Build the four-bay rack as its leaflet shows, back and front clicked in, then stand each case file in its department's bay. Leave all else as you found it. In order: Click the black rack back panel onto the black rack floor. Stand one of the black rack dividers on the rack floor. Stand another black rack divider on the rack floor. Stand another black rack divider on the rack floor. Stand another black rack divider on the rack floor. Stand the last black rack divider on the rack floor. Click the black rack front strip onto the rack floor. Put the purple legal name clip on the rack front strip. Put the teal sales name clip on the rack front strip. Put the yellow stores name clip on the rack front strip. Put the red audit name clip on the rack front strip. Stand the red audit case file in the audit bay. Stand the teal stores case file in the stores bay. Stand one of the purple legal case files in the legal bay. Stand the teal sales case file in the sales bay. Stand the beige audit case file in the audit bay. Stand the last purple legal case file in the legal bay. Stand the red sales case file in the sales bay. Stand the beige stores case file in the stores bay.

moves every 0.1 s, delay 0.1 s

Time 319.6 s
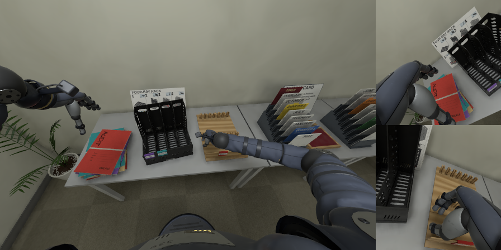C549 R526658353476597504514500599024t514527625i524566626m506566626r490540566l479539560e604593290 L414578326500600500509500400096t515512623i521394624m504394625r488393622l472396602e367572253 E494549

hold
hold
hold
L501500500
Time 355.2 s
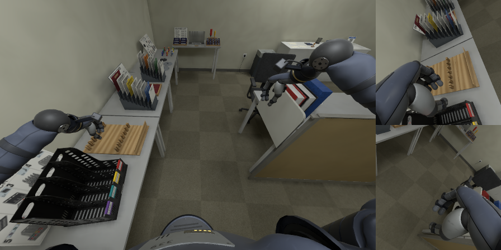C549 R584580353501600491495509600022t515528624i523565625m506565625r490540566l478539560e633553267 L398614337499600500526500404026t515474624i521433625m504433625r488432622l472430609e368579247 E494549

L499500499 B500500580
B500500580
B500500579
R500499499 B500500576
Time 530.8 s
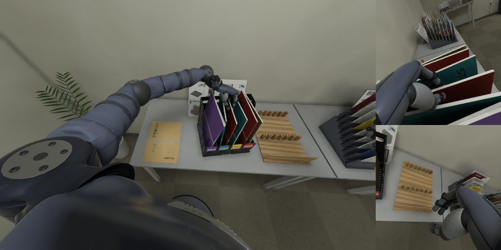C554 R637578292496600492549509587022t515528624i523565625m506565625r490540566l478539560e634551198 L557620364522593470403518486001t516462624i525447626m507446626r490457556l478458550e454574338 E526554

Lt500502500i500498500m500498500
Lt500503500i500497500m500497500
Lt500504500i500496500m500496500
Lt499506500i500493499m500494499r500502503l500502504
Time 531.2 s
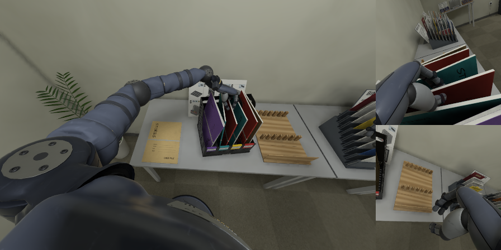C554 R637578292496600492549509587022t515528624i523565625m506565625r490540566l478539560e634551198 L557620364522593470403518486006t516464624i525444626m507443626r490457556l478458550e454574338 E526554

L499501500t499506500i499495499m500496499r500502506l500501503
Lt499506500r500501505l501502506
Li499499500r500501503l501501502
Lt499503500r500500502l501502503
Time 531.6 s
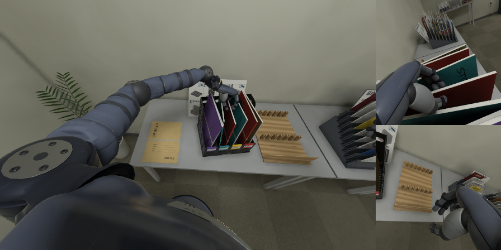C554 R637578292496600492549509587022t515528624i523565625m506565625r490540566l478539560e634551198 L557620364521593470403518486016t515470624i524439625m507438625r490459561l478460555e454574338 E526554

Lr500500502l501501503
Lt499501500r500500502
Lr500500502l500500502
Lr500500502
L500498500t499500500l500500501
L500488500
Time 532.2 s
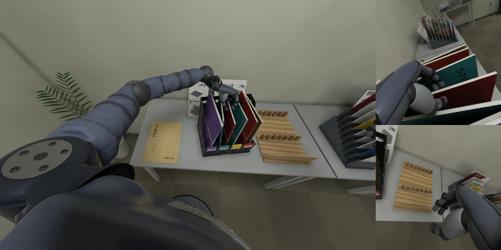C554 R637578292496600492549509587022t515528624i523565625m506565625r490540566l478539560e634551198 L557620364521593470403518486017t515471624i524438625m507438625r490459565l479461559e454574338 E526554

L499477500t499506500i500494500m500494500r500501501
L496470501t500513500i500486500m500485500
L491471501500498500500t501519500i500481500m500481500e487482505
L475481503500495500500t501518500
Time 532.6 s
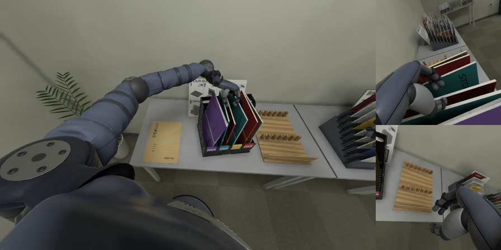C554 R637578292496600492549509587022t515528624i523565625m506565625r490540566l478539560e634551197 L556612364522593470403518486027t514475624i524433625m507433625r490460566l479461559e453571339 E526554

L458493506500492500500t501508500
L447503509500489500500t500501500
L444509511500487501500
L447519512500485503500
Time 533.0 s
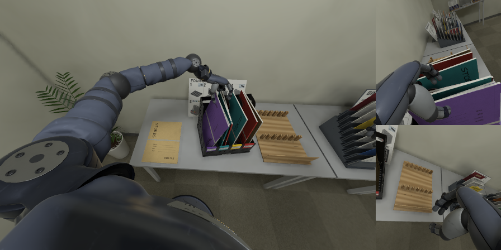C554 R637578292496600492549509587022t515528624i523565625m506565625r490540566l478539560e634551198 L540607367525593474405518474056t515490624i524419625m507419625r490460566l479461559e435567338 E526554

L453529513501484505500t500499500e462496487
L457537514501483506500
L458540516501482507500
L458542516501481507500
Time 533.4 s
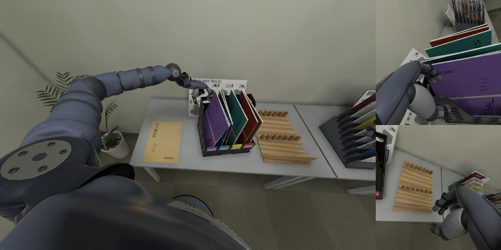C554 R637578292496600492549509587022t515528624i523565625m506565625r490540566l478539560e634551198 L519619373524595481413513452055t515488624i524419625m507419625r490460566l479461559e417566333 E526554

L457541517501481507500
L458540516500482507500
L460540515500483507500
L461539516500483506500
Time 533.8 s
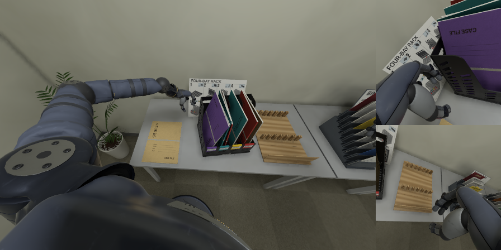C554 R637577292496600492549509587022t515528624i523565625m506565625r490540566l478539560e635551198 L500637381519597488429505430055t515488624i524419625m507419625r490460566l479461559e410568328 E526554

L461539516499482506500
L459540517498482507500e500509497
L458541517498482507500e504510499
L458541517498481507500
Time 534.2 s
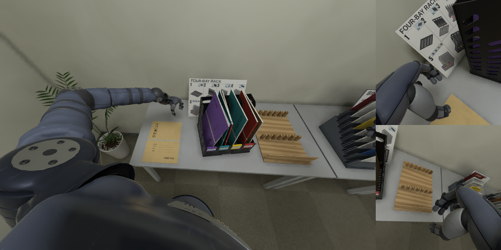C554 R637578292496600492549509587022t515528624i523565625m506565625r490540566l478539560e634551198 L482655388512599490450497413055t515488624i524419625m507419625r490460566l479461559e408572326 E526554

L459542517498482506500
L463541516498483506500
L468540513498485506500
L478536509499490504500
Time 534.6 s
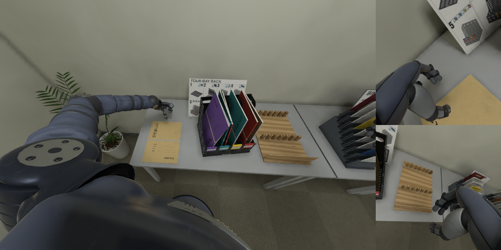C554 R637578292496600492549509587022t515528624i523565625m506565625r490540566l478539560e634551198 L464673395506599489476491403055t515488624i524419625m507419625r490460566l479461559e412579325 E526554

L487532506500494502500
L494528503
L498525501500499501500
L499515501
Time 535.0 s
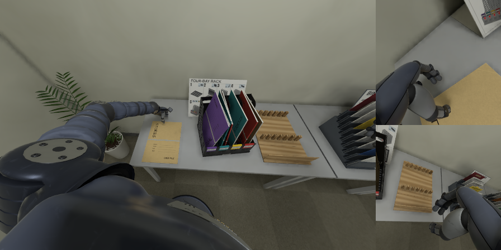C554 R637578292496600492549509587022t515528624i523565625m506565625r490540566l478539560e634551197 L457688398504599488487489402055t515488624i524419625m507419625r490460566l479461559e420588325 E526554

hold
hold
hold
L500507499
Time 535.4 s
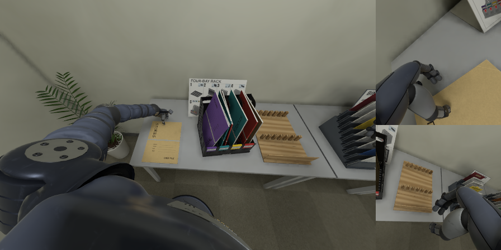C554 R637578292496600492549509587022t515528624i523565625m506565625r490540566l478539560e634551197 L457692398503599488487488402055t515488624i524419625m507419625r490460566l479461559e424590325 E526554

L500514498501500500500
L500514495
L500508492e499501499
L500503489
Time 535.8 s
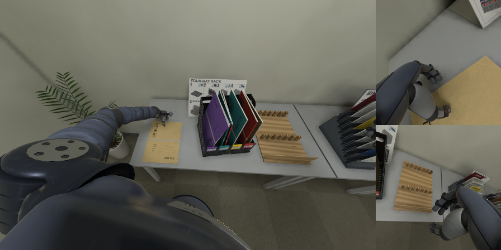C554 R637578292496600492549509587022t515528624i523565625m506565625r490540566l478539560e634551197 L457696397503599488487489401055t515488624i524419625m507419625r490460566l479461559e426593324 E526554

L500500485
L499501477
L499501470
L499501466m499500500
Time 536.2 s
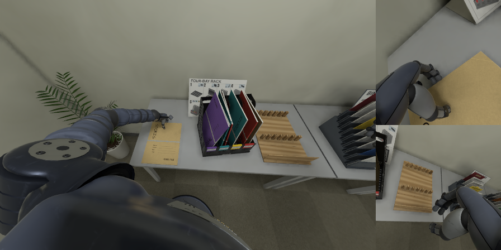C554 R637578292496600492549509587022t515528624i523565625m506565625r490540566l478539560e634551197 L457697390503599489487489401055t515488624i524418625m507418625r490460566l479461559e420592322 E526554

L499500467
L499493476
L500486486499501501500t500495500
L500483489499505503500t500488500
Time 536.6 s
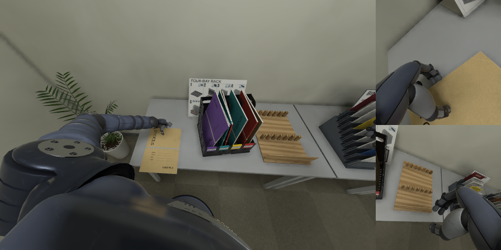C554 R637578292496600492549509587022t515528624i523565625m506565625r490540566l478539560e634551198 L456696378503599489487490401055t515488624i524418625m506418625r490460566l479461559e410591316 E526554

L501483485499511506500t500488500
L501489476499517510500t500493500
L502495468499522513500i500505500m500505500r500500499e493487502
L502498464498525514500i500503500m500503500r500499500
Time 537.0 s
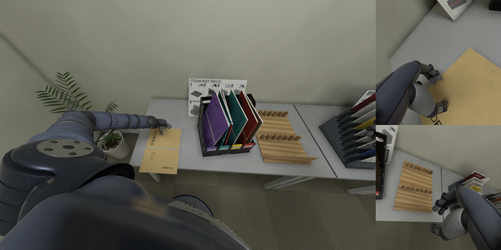C554 R637578292496600492549509587022t515528624i523565625m506565625r490540566l478539560e634551197 L456689370492599489473487404044t515477624i524418625m506418625r490460566l479461559e404586316 E526554

L501498463498526514500t500498500i500511500m500511500
L501498462499526514500i500511500m501511500
L501498462499525515500t500497500i500507500
L501499461498525515500i500505500m500505500
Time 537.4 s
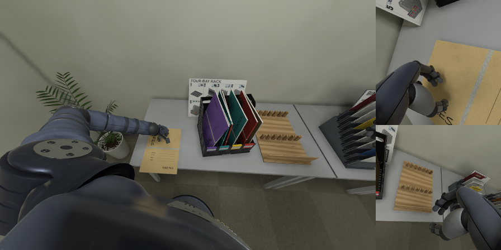C554 R637578292496600492549509587022t515528624i523565625m506565625r490540566l478539560e634551197 L456688355468595496443477421033t515476624i524428625m506428625r490459566l479461559e401582316 E526554

L502499461498525515500t500494499i500503499m500502499r500500499
L501499462499525515500t501484496i499508498m499506498r500500497l500499498
L501499461499526515500t500497500i500502500m500502500r500501500l500499500
L500499461499526515500t500493498i499504499m500505499r500500499l500499498e507504504
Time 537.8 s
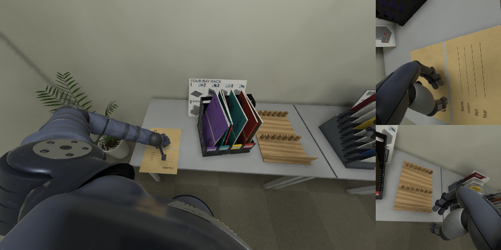C554 R637578292496600492549509587022t515528624i523565625m506565625r490540566l478539560e634551198 L455687338448585511425460448020t515469623i524434624m506434624r490459565l479461559e402583316 E526554

L500498461499525514500t499509502i500496501m500497501r500500502l500500501
L500498461498525515500m500497501
L499499460498525515500i501496501
L499499460499525515500
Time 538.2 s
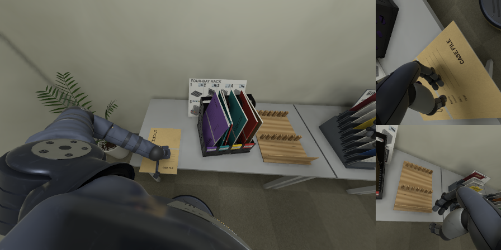C554 R637578292496600492549509587022t515528624i523565625m506565625r490540566l478539560e634551198 L455686322439572533421442479021t515470624i523434625m506434625r490460566l478461559e405586317 E526554

L498499460499525515500
L498499461499525515500e519518501
L498500462499525515500e522519501
L498501465499524514500
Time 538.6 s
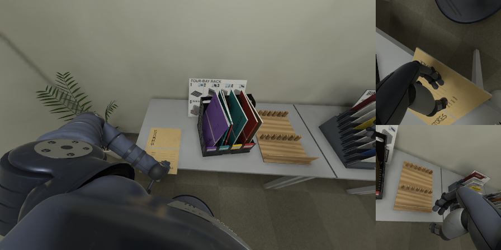C554 R637578292496600492549509587022t515528624i523565625m506565625r490540566l478539560e634551198 L454685305441559556434425509025t515473624i524433625m506433625r490459566l478461559e412593317 E526554

L498503470499522513500
L498508480499518511500
L498513489499515509500e512514493
L499517496499514508500e506513491
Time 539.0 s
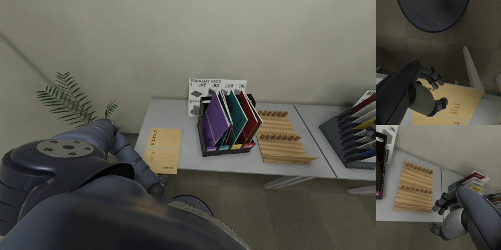C554 R637578292496600492549509587022t515528624i523565625m506565625r490540566l478539560e634551198 L454686293452549573456415528025t515473624i524433625m506433625r490459566l478461559e420601315 E526554

L499520499499513507500
L498521501499513507500
L498522501499513507500e508510493
L499520502500512507500e503511489
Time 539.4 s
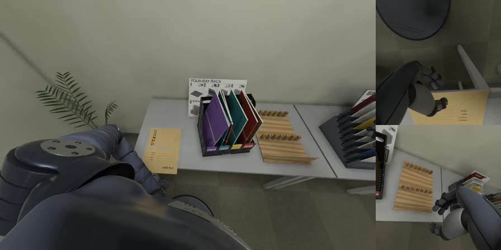C554 R637578292496600492549509587022t515528624i523565625m506565625r490540566l478539560e634551198 L454694293463544582473411537025t515473624i524433625m506433625r490459566l478461559e424606312 E526554

L499517501500510506500
L499510501
L499503500499502501500
hold
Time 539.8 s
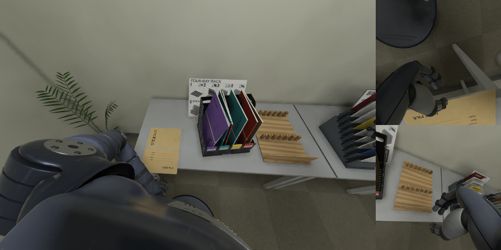C554 R637578292496600492549509587022t515528624i523565625m506565625r490540566l478539560e634551198 L453701294471541586487409539025t515473624i524433625m506433625r490459566l478461559e426610309 E526554

L500500500
L500500501
L500500507
L500499514
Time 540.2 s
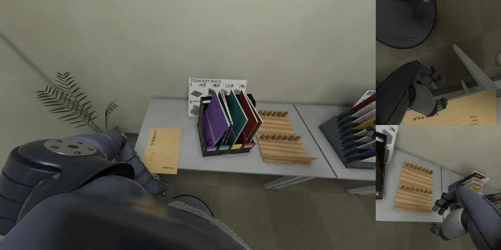C554 R637578292496600492549509587022t515528624i523565625m506565625r490540566l478539560e634551198 L453701294472542586487409540025t515473624i524433625m506433625r490459566l478461559e426610309 E526554

L501499517
L501499517500499499500
L500499516
L500499515t500496500i500503500m500504500
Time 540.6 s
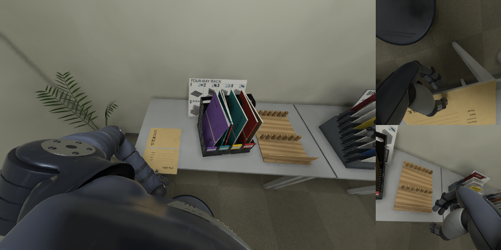C554 R637578292496600492549509587022t515528624i523565625m506565625r490540566l478539560e634551197 L453701301471542586486409540025t515473624i524433625m506433625r490459566l478461559e425607312 E526554

L501500509t500495500i500504500m500505500
Li500504500m500505500
L500500500t500496500i500504500m500505500
Lt500497500i500504500m500505500
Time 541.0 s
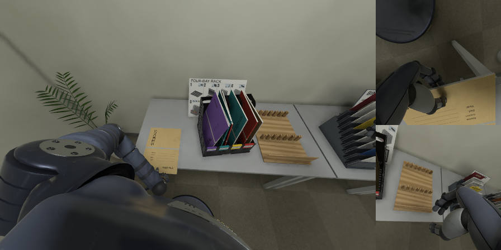C554 R637578292496600492549509587022t515528624i523565625m506565625r490540566l478539560e634551198 L454701304471542586486409540017t515469624i524436625m506438625r490459566l478461559e424605313 E526554

Lt500497500i500504500m500505500
Lt500496500i500504500m500505500
Li500504500m500505500
Lt500496500i500505500m500505500
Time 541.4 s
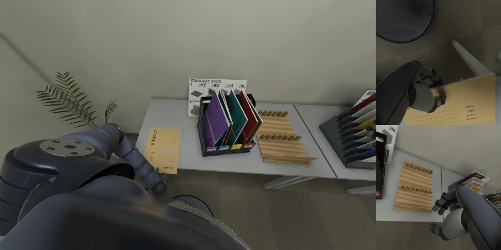C554 R637578292496600492549509587022t515528624i523565625m506565625r490540566l478539560e634551198 L454701304471542586486409540008t515465624i524441625m506444625r490459566l478461559e424605313 E526554

Lt500501500i500505500m500501500
Li500505500
Lt500495498i499502499m500504498
Lt501485495i498506497m499509496r500500498l501500499
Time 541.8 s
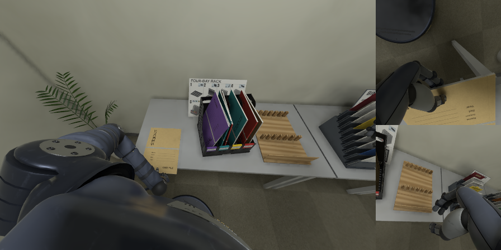C554 R637578292496600492549509587022t515528624i523565625m506565625r490540566l478539560e634551198 L454701304471542586486409540006t515466625i525445626m506445626r490459566l478461559e424605313 E526554

Lt502476491i497510495m499512494r500500497l501500497
Lt503474490i497512495m499513493
L500500500499500500500t503476490m499513493r500500497
Lr500500497l500500498
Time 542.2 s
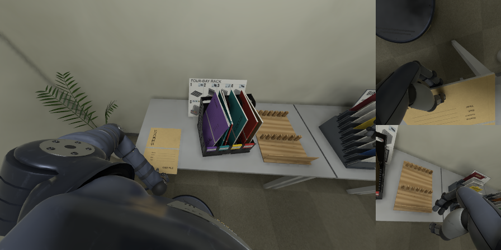C554 R637578292496600492549509587022t515528624i523565625m506565625r490540566l478539560e634551198 L454701304471542586486409540001t515462624i523446625m507446626r490460563l479461557e424605313 E526554

Ll500500498
Lr500500497l500499498
hold
Lr500500497l500499498
L501498500
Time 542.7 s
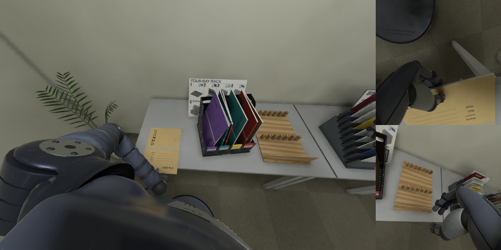C554 R637578292496600492549509587022t515528624i523565625m506565625r490540566l478539560e634551198 L454701304471543586486410540001t514462624i523446625m504446626r491460560l479460554e424605313 E526554

L501486501498500501500
L500472503496501503500r499499498l500499498
L500457506493501504500e488473518
L502446508491500505500e486466521
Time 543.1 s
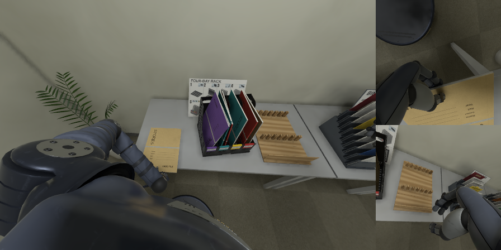C554 R637578292496600492549509587022t515528624i523565625m506565625r490540566l478539560e634551198 L454692305471546584489411545001t514462624i523446625m504446626r490459557l478459552e422602316 E526554

L507441511491498505500m501514493r500498499e488465519
L514441515490494504500e493466518
L525448521490487502500e503471519
L536455527491481501500
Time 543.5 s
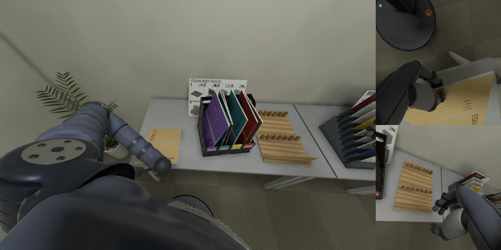C554 R637578292496600492549509587022t515528624i523565625m506565625r490540566l478539560e635551198 L458668310464556574490419557001t515462624i523447625m509447625r490457556l478458551e417586324 E526554

L544461532491477500500
L548466534491474499500t501476490i498509496m496513493
L548468534491473499500
L546467534491473498500
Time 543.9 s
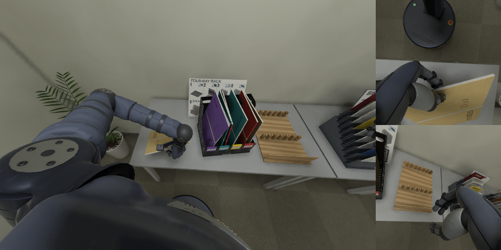C554 R637578292496600492549509587022t515528624i523565625m506565625r490540566l478539560e634551197 L476652323442566548469427561000t515462624i523447625m509447625r490457556l478458551e425578332 E526554

L538466535491474496500
L527465535490475494500
L510464534489475491500t503475490i499507497
L493462534490476488500
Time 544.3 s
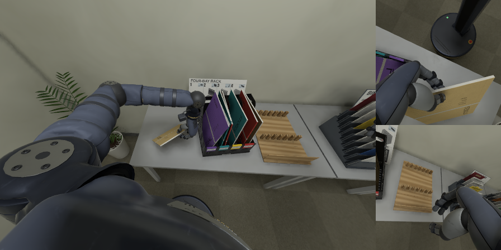C554 R637578292496600492549509587022t515528624i523565625m506565625r490540566l478539560e634551198 L491637336435575512441440554000t514463624i522448624m509447625r490457556l478458551e433574336 E526554

L482460533491478485500e463481493
L479458530491479484500e463480491
L488451525492480485500
L503444519494483487500t504474489i499506498m497513493
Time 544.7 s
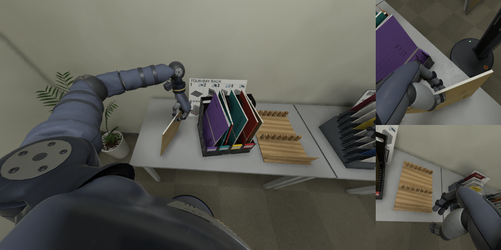C554 R637577292496600492549509587022t515528624i523565625m506565625r490540566l478539560e635551197 L485619349455587481414463536001t514463625i522448624m508447625r490457556l478458551e420566334 E526554

L517443511497487490500
L526444505499489493500
L529444502499490494500t504474488m496514492
L529444501499491494500e515481509
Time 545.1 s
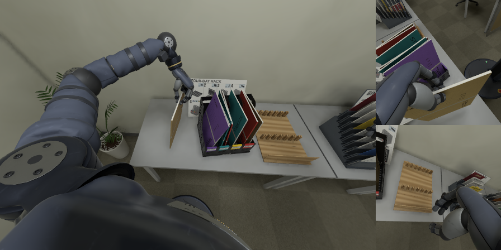C554 R637578292496600492549509587022t515528624i523565625m506565625r490540566l478539560e634551197 L494595353473592470404479520001t515463625i523448625m509448625r490457556l478458551e417560334 E526554

L529445501499492493500
L529445502500491493500i499507497m500511494
L529445502500491493500
L530445501500491493500
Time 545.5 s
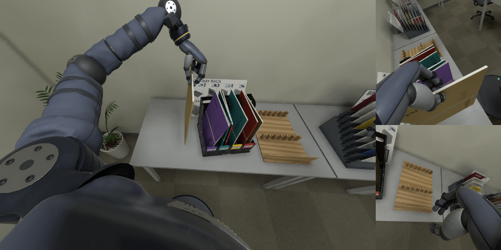C554 R637577292496600492549509587022t515528624i523565625m506565625r490540566l478539560e634551197 L507570354488593466401489506000t515463624i523447625m506448625r490457556l478458551e425553337 E526554

L530445501499491494500e520476505
L529446501499491494500
L531447501500491493500
L535450501500492493500t502475489m498512493
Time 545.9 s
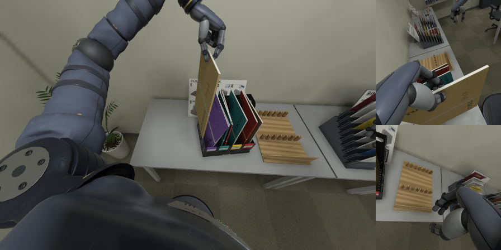C554 R637578292496600492549509587022t515528624i523565625m506565625r490540566l478539560e634551197 L521547354501593464400499493000t516462624i523446625m507447625r490457556l478458551e434543340 E526554

L542456501500494494500
L549464501500495495500e540475498
L556474501500497495500
L559484500501500496500
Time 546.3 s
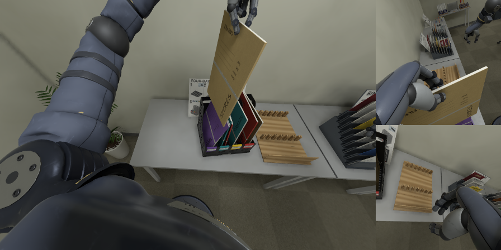C554 R637578292496600492549509587022t515528624i523565625m506565625r490540566l478539560e634551197 L541529355513593464402507484000t516462624i523446625m506448625r490457556l478458551e450532340 E526554

L559494499501501497500
L554500500501502498500
L543502500501502498500
L530501500
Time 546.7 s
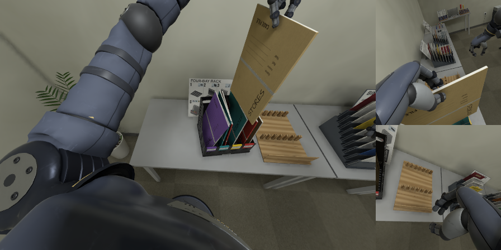C554 R637578292496600492549509587022t515528624i523565625m506565625r490540566l478539560e634551198 L565526354515592464401511487000t515462624i523446625m506447625r490457556l478458551e474526336 E526554

L514501501
L503500500500500499500
hold
hold
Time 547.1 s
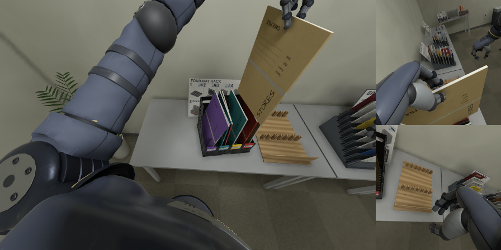C554 R637578292496600492549509587022t515528624i523565625m506565625r490540566l478539560e634551198 L571527355516592464402512487000t516462624i523446625m506447625r490457556l478458551e483524332 E526554

hold
Lt501476489m499511494
L500500500500501499500
L499501501500503499500
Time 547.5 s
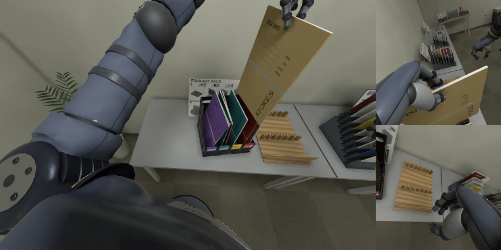C554 R637578292496600492549509587022t515528624i523565625m506565625r490540566l478539560e634551198 L571527355516592464402512487000t515462624i523446625m507447625r490457556l478458551e482524332 E526554

L499502501500504498500i499508497m497513494
L499502501500504498500
L499502501500504498500t501476489m499512494
L500502501500504498500i498507497m504507496
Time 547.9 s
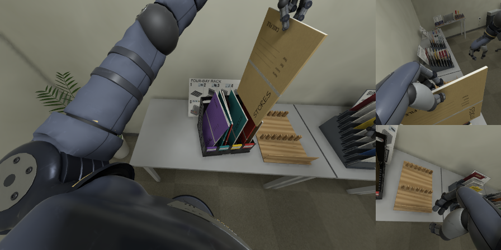C554 R637578292496600492549509587022t515528624i523565625m506565625r490540566l478539560e634551197 L571528355517591463401515493000t514462624i524446625m501448625r490457556l478458551e484525332 E526554

L500507502500503498500
L499515503t500476490i498508497m500511494
L498524505t500478490m499514492e490515508
L498532506e490519510
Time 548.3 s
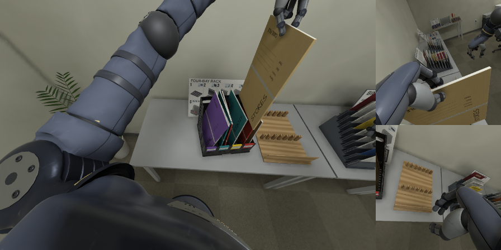C554 R637578292496600492549509587022t515528624i523565625m506565625r490540566l478539560e634551198 L571533356517591463402517496000t515460623i524445625m507446626r490457556l478458551e483528333 E526554

L499539506m497516491e491524509
L500538506e491524508
L500540506e492523507
L500545505
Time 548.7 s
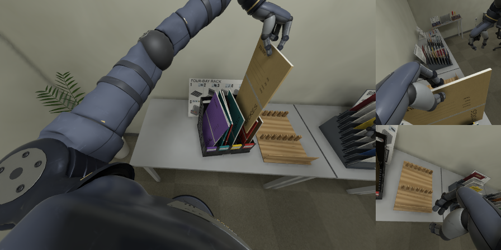C554 R637578292496600492549509587022t515528624i523565625m506565625r490540566l478539560e634551197 L571550359517591463402517496000t515461623i525445625m509446625r490457556l478458551e479538336 E526554

L500546505
L500545505
L500538508
L499528512t501477490m496516491
